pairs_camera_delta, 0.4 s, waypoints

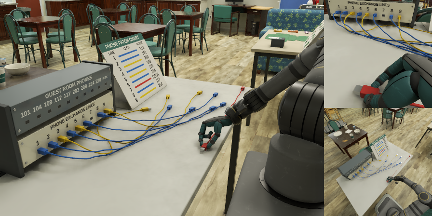R 140 117 942, -36 90 -22, -83 -21 51, 5, tips 13 26 104, 13 50 105, 6 37 57. Base. Camera 1312, 0 -92 -39

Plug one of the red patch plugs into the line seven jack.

position x=+2 y=-12 z=+1 rotation rx=+0.0 ry=+0.5 rz=+0.2 grip=-5 thumb thumb_x=+1 thumb_y=+9 thumb_z=-2 index index_x=+2 index_y=-9 index_z=-3 middle middle_x=+0 middle_y=+0 middle_z=-3 | base forward=+0 left=+0 turn_left=+0.0
